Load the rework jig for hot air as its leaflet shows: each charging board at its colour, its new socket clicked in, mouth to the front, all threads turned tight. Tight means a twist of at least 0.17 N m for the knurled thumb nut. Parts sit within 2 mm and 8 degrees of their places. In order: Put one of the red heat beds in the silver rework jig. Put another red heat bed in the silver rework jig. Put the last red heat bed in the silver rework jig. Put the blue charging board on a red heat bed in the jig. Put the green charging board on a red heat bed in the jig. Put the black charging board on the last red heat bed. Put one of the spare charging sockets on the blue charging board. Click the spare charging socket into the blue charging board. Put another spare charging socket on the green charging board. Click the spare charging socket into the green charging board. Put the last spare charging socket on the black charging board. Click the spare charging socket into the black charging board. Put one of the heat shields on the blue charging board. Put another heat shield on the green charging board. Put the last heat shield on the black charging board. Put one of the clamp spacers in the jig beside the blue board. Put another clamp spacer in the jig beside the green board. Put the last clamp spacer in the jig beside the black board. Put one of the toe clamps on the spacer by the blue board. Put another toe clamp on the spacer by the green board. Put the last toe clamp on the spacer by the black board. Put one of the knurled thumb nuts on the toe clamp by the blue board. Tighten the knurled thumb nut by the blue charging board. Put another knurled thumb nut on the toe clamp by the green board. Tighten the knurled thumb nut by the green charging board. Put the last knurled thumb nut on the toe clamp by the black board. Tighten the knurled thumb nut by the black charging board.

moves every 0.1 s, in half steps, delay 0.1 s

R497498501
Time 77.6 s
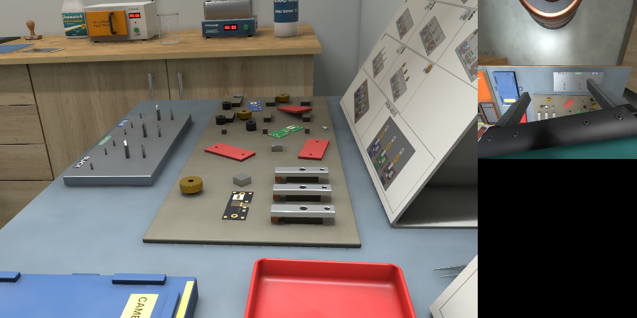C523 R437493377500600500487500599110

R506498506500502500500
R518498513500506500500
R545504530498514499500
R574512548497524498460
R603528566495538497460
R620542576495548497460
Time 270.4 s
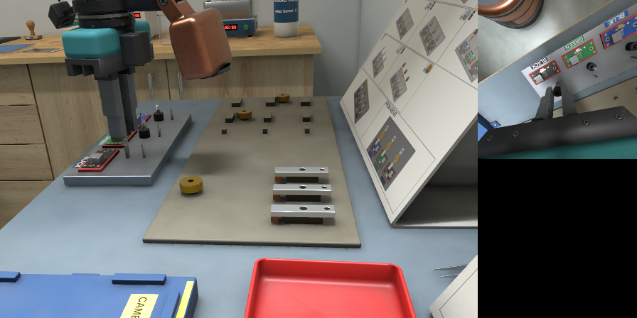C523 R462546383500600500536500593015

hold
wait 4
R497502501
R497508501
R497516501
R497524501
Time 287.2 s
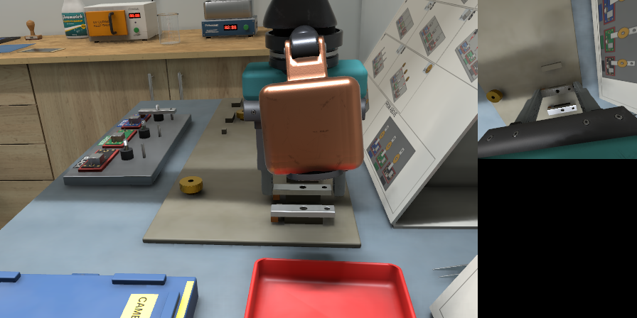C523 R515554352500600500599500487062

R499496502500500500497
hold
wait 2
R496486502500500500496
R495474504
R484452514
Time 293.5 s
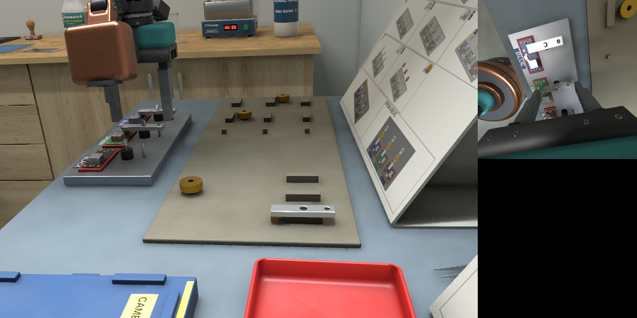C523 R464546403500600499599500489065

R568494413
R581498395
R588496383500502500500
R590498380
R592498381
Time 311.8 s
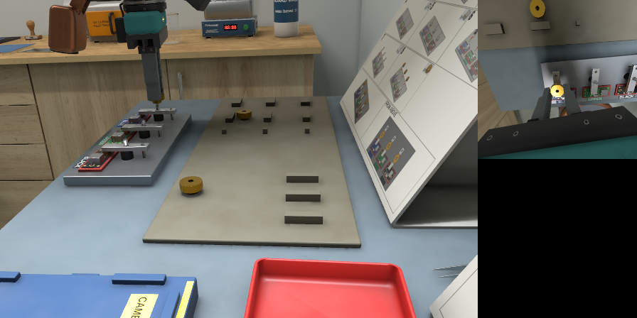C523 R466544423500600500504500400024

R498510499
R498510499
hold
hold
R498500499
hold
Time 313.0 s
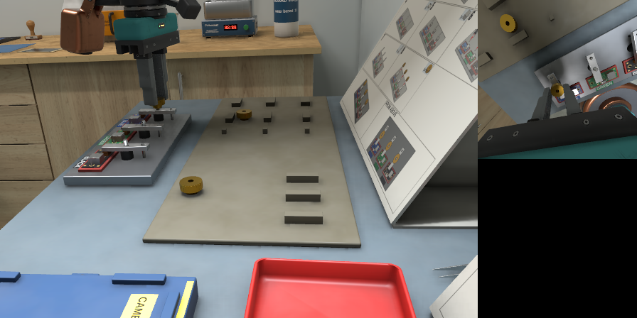C523 R466546423500600500455500410024

R498500499500638500500
R498500499501640498500
R498500499501640498500
R498500499501640498500
R498500499500638500500
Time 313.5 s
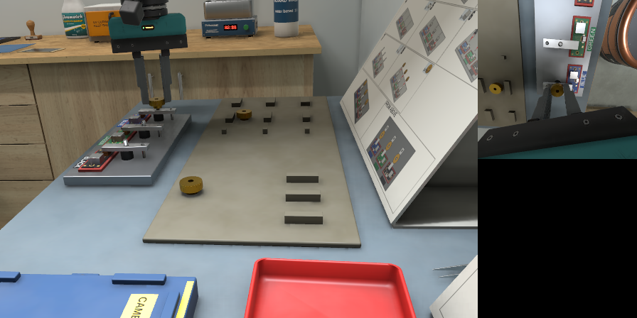C523 R466546423500600500400500491024

R498498499500638500500
R498498499500638500500
R498498499500640500500
R498498499500638500500
R498498499500638500500
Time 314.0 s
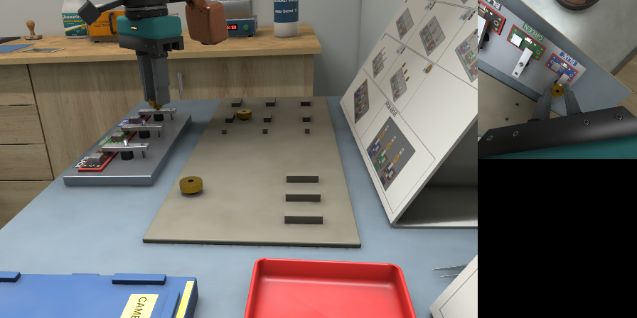C523 R466547423499600501440499580024

R498498499500638500500
R498498499500638500500
R498498499500638500500
R498498499500638500500
R498498499500638500500
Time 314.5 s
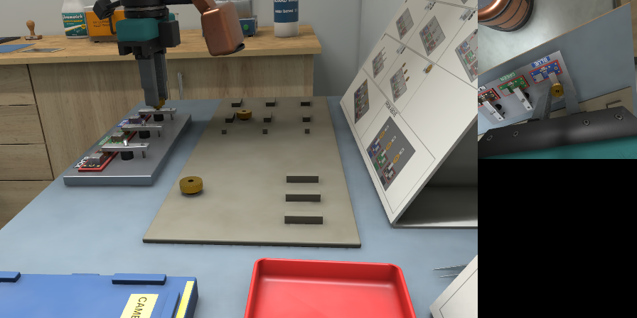C523 R466547423500600501537499593024

R498498499500638500500
R498498499499638502500
R498498499499638502500
R498498499499638502500
R498498499500638500500
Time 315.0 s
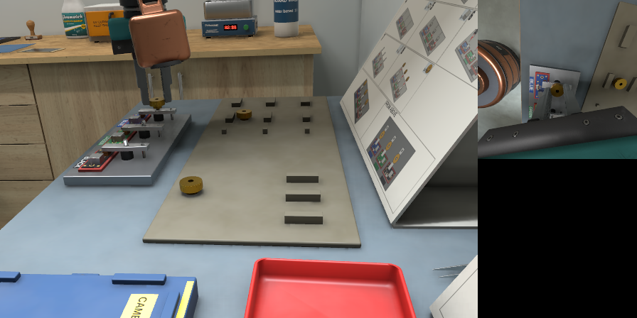C523 R466547423501600500596499527024

R498498499500638500500
R498498499502638501500
R498498499502638501500
R498498499502618501500
R498498499500576500500
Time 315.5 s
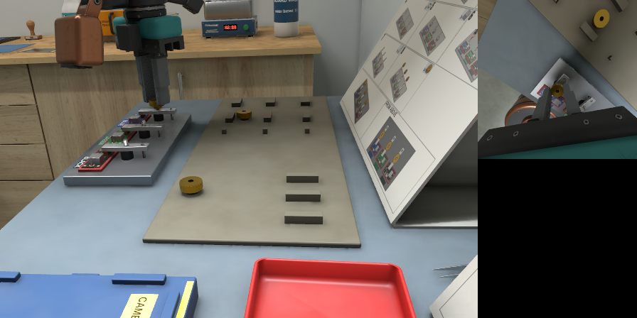C523 R466547423501600500574499432024

R498498499500534500510
R498498499500508500506
hold
hold
hold
hold
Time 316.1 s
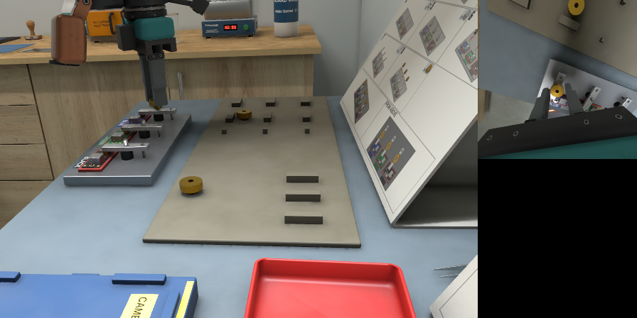C523 R466547423500600500547499412030

R498498499500454500500
R498498499500410500500
R498498499500374500500
R498498499500364500500
R498498499500362500500
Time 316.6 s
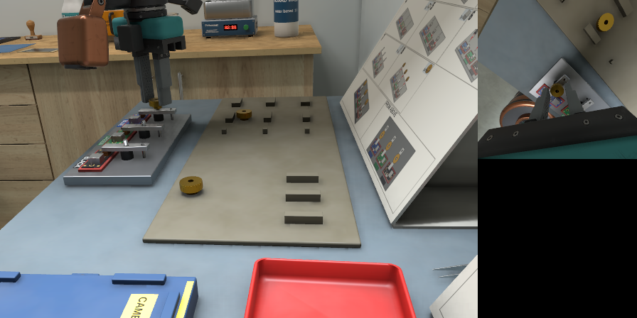C523 R466547423500600500584500446030

R497498501500362500500
R497498501500362500500
R497498501501362498500
R498498499501362498500
R498498499501362498500
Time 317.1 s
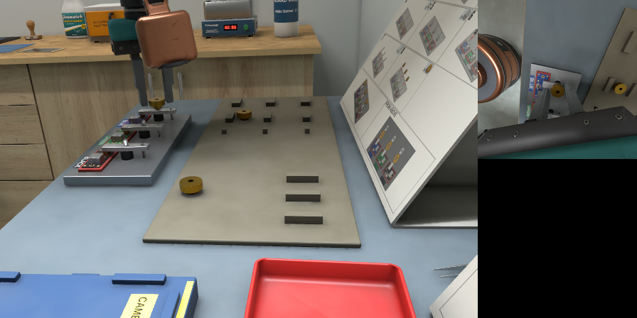C523 R466547423500600500590500543030

R498498499499362497500
R498500499501362498500
R498500499500362500500
R498500499500362500500
R498498499500362500500
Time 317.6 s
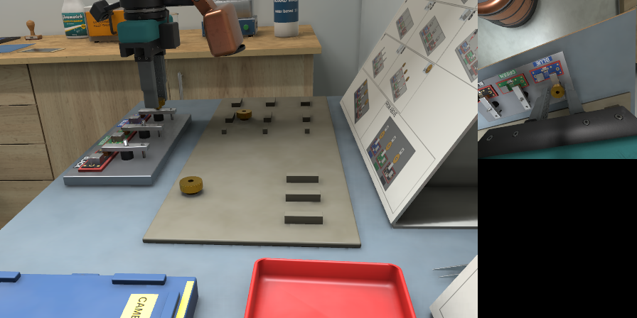C523 R466547423500600500510500599030

R498498499501362498500
R498498499501362498500
R498498499501362498500
R498498499500362500500
R498498499500362500500
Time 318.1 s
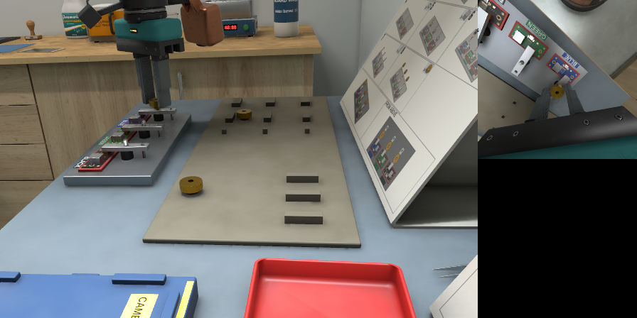C523 R466547423500600500421500561030

R498498499500362500500
R498498499500362500500
R498498499500362500500
R498500499500362500500
R498500499499362502500
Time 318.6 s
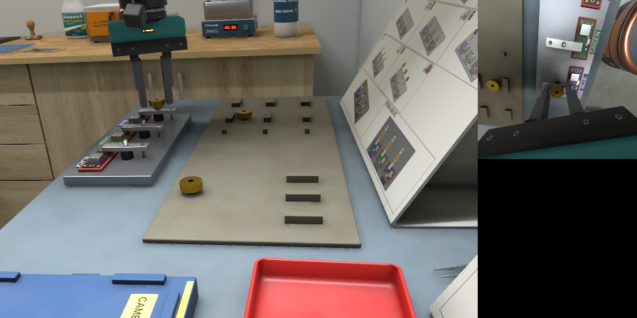C523 R466547423501600500407501464030

R498500499499362502500
R498498499500362500500
R500498500500362500500
R498498499500384500495
R498498499498426499500
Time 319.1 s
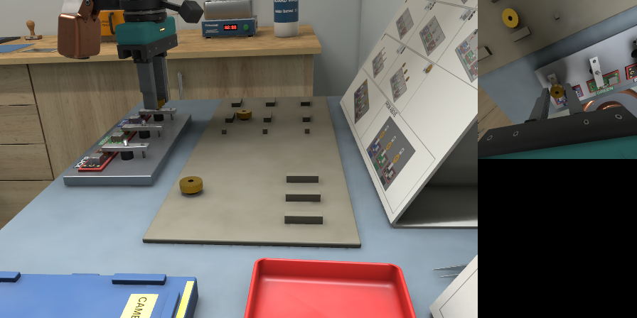C523 R466548423500600501482501402030

R498498499498468499495
hold
R498498499500500500495
R498498499500500500504
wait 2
R498498499500546500500
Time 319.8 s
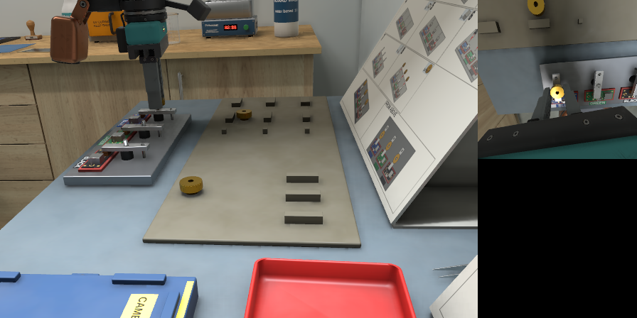C523 R466548423500600500504500400024

R498498499500592500500
R498498499500630500500
R498496499502640501500
R498496499502642501500
R498496499502642501500
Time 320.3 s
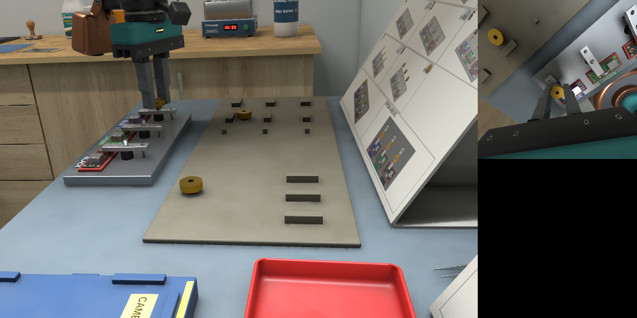C523 R466548423500600500445500416024

R498496499500640500500
R498496499501640498500
R498496499500640500500
R498496499500642500500
R498496499500642500500
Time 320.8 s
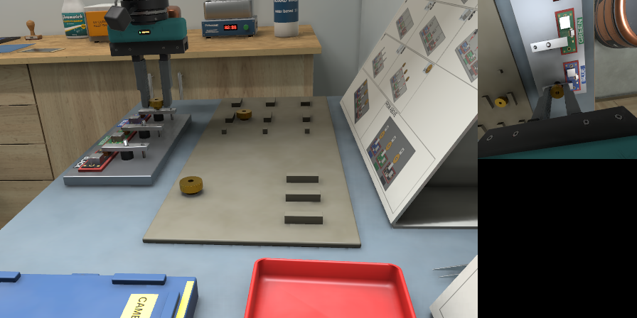C523 R466548423500600500401499515024

R498496499498642499500
R498496499498640499500
R498496499500640500500
R498496499500640500500
R498496499500642500500
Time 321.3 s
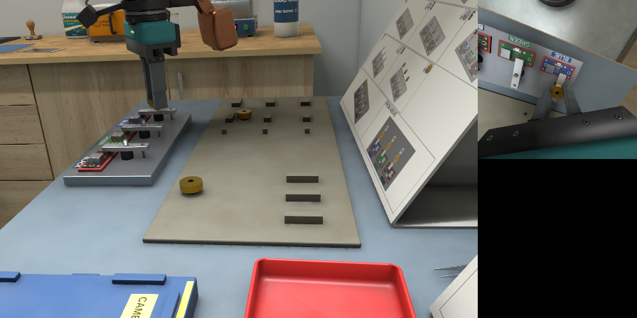C523 R466548423500600501463499593024

R498496499498642499500
R498496499498642499500
R498496499500640500500
R498496499500640500500
R498496499500640500500
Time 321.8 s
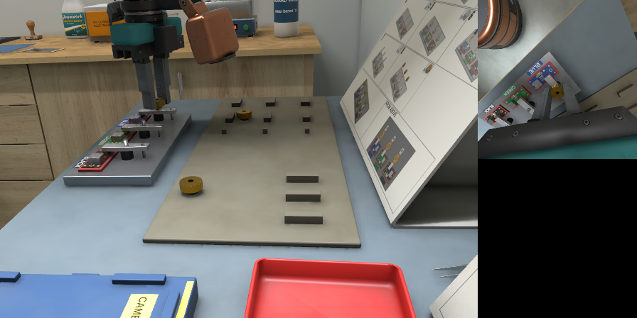C523 R466548423500600501562499579024

R498496499500642500500
R498496499500642500500
R498496499500642500500
R498496499502640501500
R498496499502640501500
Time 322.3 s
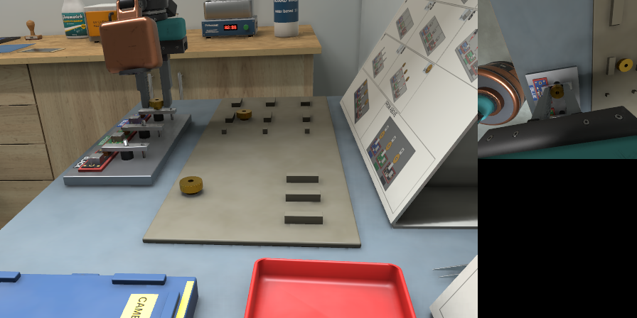C523 R466548423501600500599499486024

R498496499502640501500
R498496499502634501500
R498496499502596501500
R498496499502550501510
R498496499502516501506
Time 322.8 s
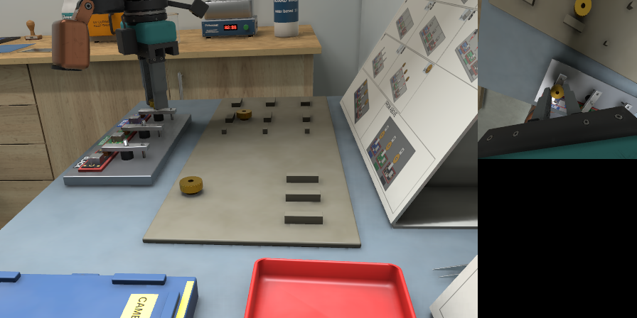C523 R466548423501600500550500413027

hold
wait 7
R497498501
hold
hold
R498498499500454500500
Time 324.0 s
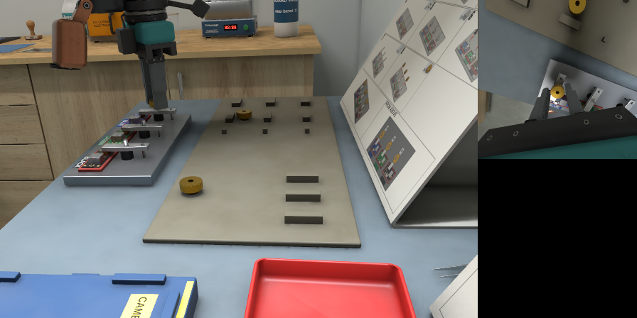C523 R466548423500600501547500412030

R498498499500410500500
R500498500498372499500
R500496500498364499500
R498496499498362499500
R498496499500362500500
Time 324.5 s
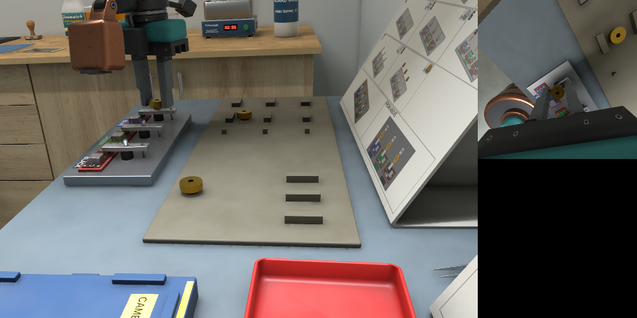C523 R466548423500600500593500464030

R498498499500362500500
R498498499501362498500
R498498499501362498500
R498496499501362498500
R498498499501362498500
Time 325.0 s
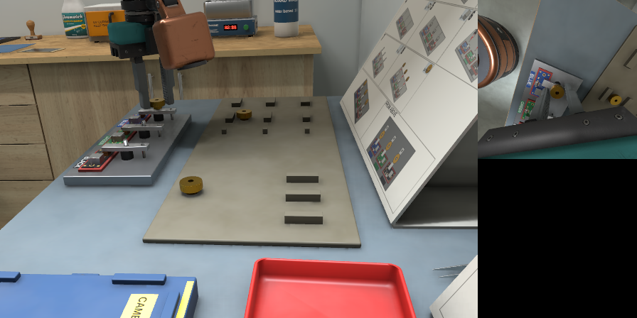C523 R466548423500600500580500560030

R498498499501362498500
R498498499501362498500
R498496499498362499500
R498498499498362499500
R498498499500362500500
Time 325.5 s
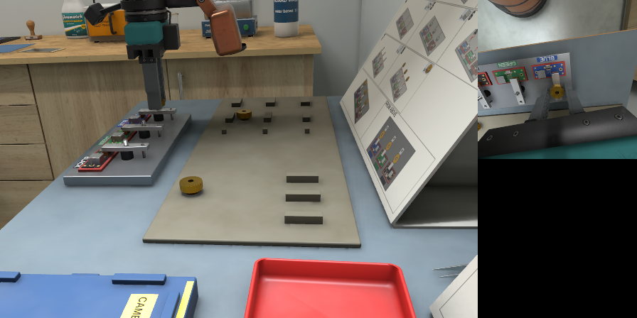C523 R466548423500600500490500600030

R498498499502362501500
R498498499502362501500
R498498499500362500500
R498498499501362498500
R498496499500362500500
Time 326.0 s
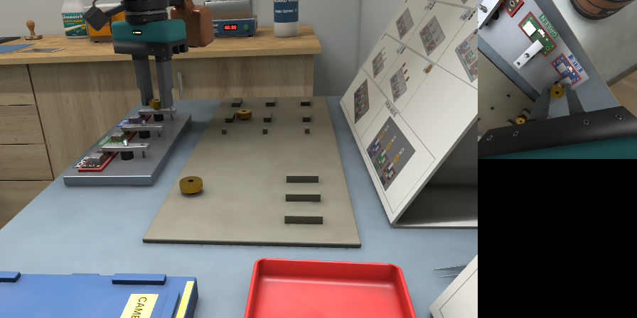C523 R466548423500600500410500544030

R498496499500362500500
R498498499500362500500
R498498499500362500500
R498498499500364500500
R498498499499364502500
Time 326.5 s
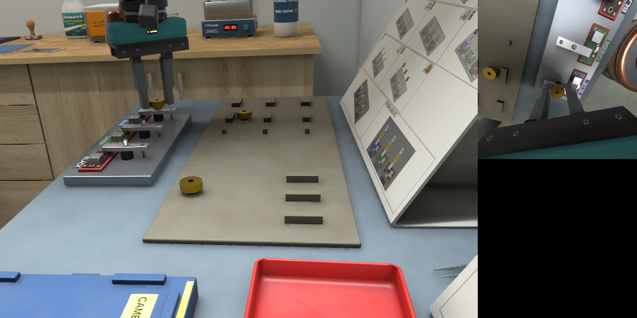C523 R466548423501600500416501446030

R498498499499362502500
R498498499499362502500
R498496499500382500495
R498496499500426500500
R498498499500466500495
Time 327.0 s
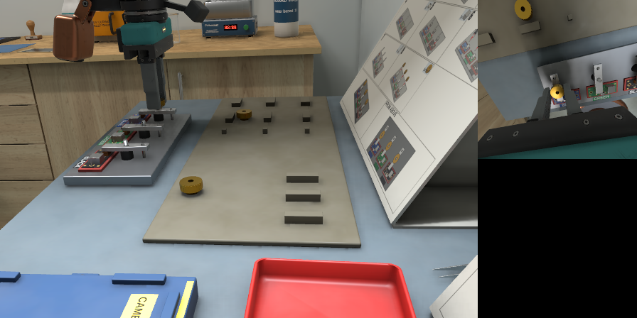C523 R466548423500600500496500400025

hold
R498498499500500500495
hold
R498498499498500499504
hold
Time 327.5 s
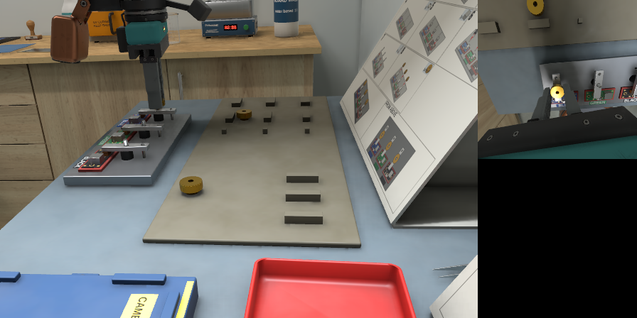C523 R466548423500600500504500400024

hold
R497498501500500500500
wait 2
R498498499500546500500
R498498499500592500500
R498498499500628500500
